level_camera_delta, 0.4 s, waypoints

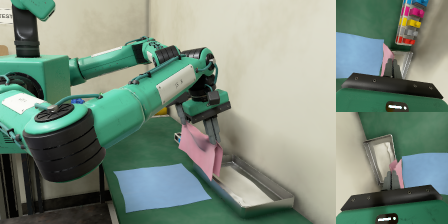R 130 251 703, 29 95 10, -90 31 -31, 2. L 62 253 883, 30 95 12, 89 -32 31, 3. Base. Camera 428, 1 25 97, 100 -2 0

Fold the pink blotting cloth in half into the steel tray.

R570501494503500490501 L571500495503501489499 B500500500
